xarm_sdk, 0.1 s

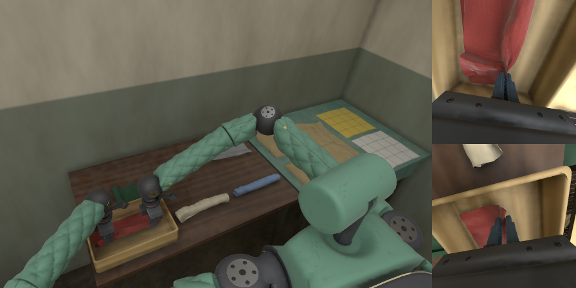R 561 385 50, 1 0 -100, -99 -15 -1, 10. L 535 563 52, 0 0 -100, -99 -15 0, 3. Camera -224 486 1073, 72 -32 -62, -35 -93 7
right.set_servo_cartesian([560.8, 385.3, 49.6, -179.6, -0.2, -81.4])
right.set_gripper_position(76)
left.set_servo_cartesian([535.0, 562.6, 52.3, -180.0, 0.3, -81.6])
left.set_gripper_position(23)

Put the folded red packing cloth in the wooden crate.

right.set_servo_cartesian([550.8, 383.7, 41.6, -179.6, -0.2, -81.4])
right.set_gripper_position(44)
left.set_servo_cartesian([524.7, 560.8, 44.7, -180.0, 0.2, -81.6])
left.set_gripper_position(0)
